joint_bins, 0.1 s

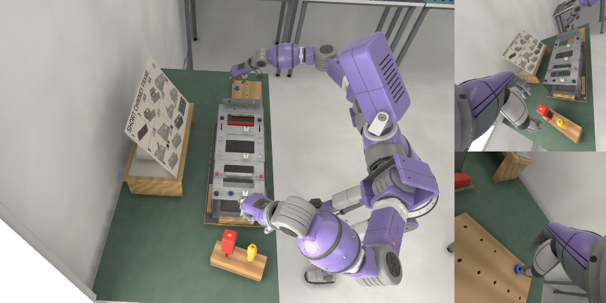R joints 109 73 -93 68 74 -40 -2, 566 -589 87, -1 -32 -95, 100 0 -1, 22, tips 15 21 125, 15 73 125, 6 43 74, -10 40 66. L joints 137 66 -70 79 110 -95 -26, 498 353 393, 0 0 -100, -68 73 0, 60, tips 15 -9 124, 24 -84 125, 6 -84 125, -10 -40 66. Torso joints 405. Base. Camera 580 769 1211, 1 -62 -78, -100 -5 3

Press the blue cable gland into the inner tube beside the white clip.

120 123 129 112 140 137 113 58 128 128 128 128 128 128 128 128 128 128 128 128 128 128 128 128 128 128 128 160 128 128 128 128 128 128 128 128 128 128 128 128 128 128 128 128
